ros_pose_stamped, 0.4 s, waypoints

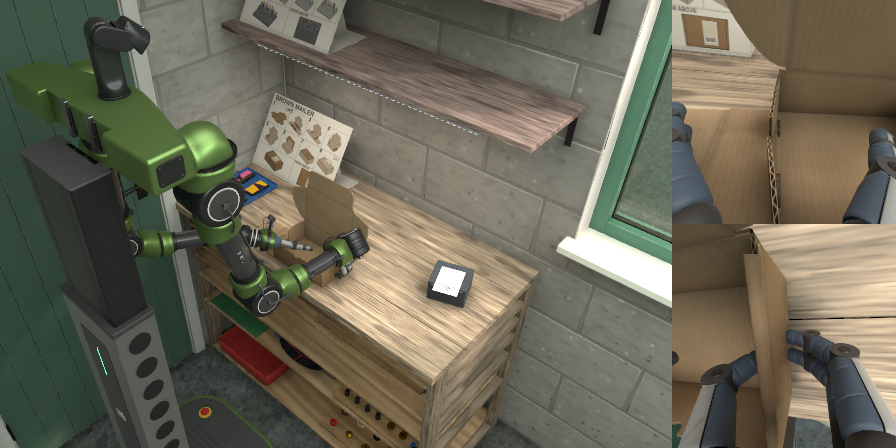R 561 -162 888, 21 17 -96, 4 -99 -16, 4, tips 0 -12 142, 12 9 144, -12 9 144. L 572 54 909, 92 -6 -39, -6 -100 2, 126, tips 0 98 131, 12 -100 131, -12 -100 131. Camera -544 -1165 2274, 58 53 -62, 67 -74 0
right_pose: {position: {x: 0.5610, y: -0.1624, z: 0.8884}, orientation: {x: -0.991, y: -0.011, z: -0.105, w: 0.084}}
right_gripper: {position: 0.0039}
right_thumb: {thumb_x: 0.0000, thumb_y: -0.0123, thumb_z: 0.1419}
right_index: {index_x: 0.0115, index_y: 0.0087, index_z: 0.1443}
right_middle: {middle_x: -0.0115, middle_y: 0.0088, middle_z: 0.1444}
left_pose: {position: {x: 0.5719, y: 0.0541, z: 0.9093}, orientation: {x: 0.834, y: -0.018, z: 0.551, w: 0.025}}
left_gripper: {position: 0.1261}
left_thumb: {thumb_x: 0.0000, thumb_y: 0.0982, thumb_z: 0.1307}
left_index: {index_x: 0.0115, index_y: -0.0999, index_z: 0.1308}
left_middle: {middle_x: -0.0115, middle_y: -0.1001, middle_z: 0.1306}

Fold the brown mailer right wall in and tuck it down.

right_pose: {position: {x: 0.5618, y: -0.1620, z: 0.8829}, orientation: {x: -0.991, y: -0.011, z: -0.105, w: 0.087}}
right_gripper: {position: 0.0004}
right_thumb: {thumb_x: 0.0000, thumb_y: 0.0056, thumb_z: 0.1330}
right_index: {index_x: 0.0115, index_y: -0.0124, index_z: 0.1332}
right_middle: {middle_x: -0.0115, middle_y: -0.0121, middle_z: 0.1337}
left_pose: {position: {x: 0.5671, y: 0.0484, z: 0.9315}, orientation: {x: 0.859, y: -0.018, z: 0.511, w: 0.026}}
left_thumb: {thumb_x: 0.0000, thumb_y: 0.0985, thumb_z: 0.1296}
left_index: {index_x: 0.0115, index_y: -0.0962, index_z: 0.1325}
left_middle: {middle_x: -0.0115, middle_y: -0.0970, middle_z: 0.1328}
